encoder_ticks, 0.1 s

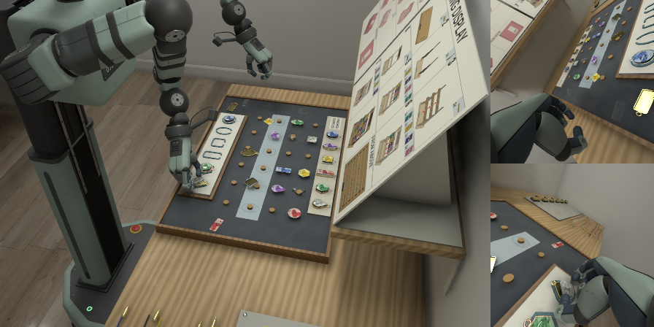R joints 114 -17 45 125 74 -4 136, 361 -136 39, 35 1 -94, 1 -100 -1, 17, tips 14 18 90, 15 59 92, 5 37 55, -8 35 49. L joints 152 84 16 130 42 14 -76, 409 304 83, 0 1 -100, -92 38 0, 7, tips 15 -25 91, 15 -54 92, 5 -36 63, -8 -34 55. Torso joints 764. Base. Camera 705 -895 805, -21 73 -65, 97 26 -3
3349,1853,2560,3474,2891,1998,3596,17,14,18,90,15,59,92,5,37,55,-8,35,49,3782,2998,2230,3526,2522,2213,1181,7,15,-25,91,15,-54,92,5,-36,63,-8,-34,55,764,0,0,2048

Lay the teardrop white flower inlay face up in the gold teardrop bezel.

3350,1854,2560,3475,2890,1998,3597,22,14,14,90,14,62,92,5,37,60,-8,34,54,3782,2998,2230,3526,2522,2213,1181,8,14,-25,91,14,-54,92,5,-36,63,-8,-34,55,764,0,0,2048
